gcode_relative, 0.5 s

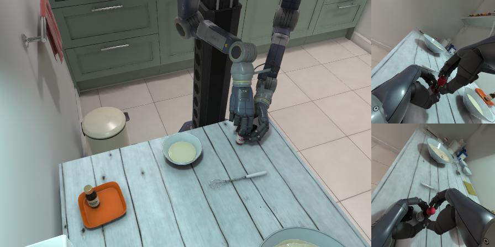R 383 -116 86, 0 0 -100, 94 -34 0, 34, tips 15 22 124, 24 71 125, 6 71 125, -10 40 66, -22 39 60. L 385 -112 47, 20 -93 -31, -98 -21 -1, 23, tips 16 -30 123, 23 -68 125, 6 -68 124, -10 -40 63, -21 -39 57. Camera 946 -524 786, -65 23 -72, 33 94 0

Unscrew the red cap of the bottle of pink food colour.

T1 G91 G1 X0.1 Y0.4 Z-0.7 A0.0 B0.0 C0.0 S34.3
T2 G91 G1 X-1.1 Y-0.3 Z-2.7 A0.0 B0.0 C0.0 S7.6
T2 M100 (thumb) -0.7 -0.6 0.2
T2 M100 (index) -0.4 2.9 -0.6
T2 M100 (middle) 0.3 2.3 -0.6
T2 M100 (ring) 0.2 -1.3 -4.6
T2 M100 (little) -0.5 -0.6 -2.5
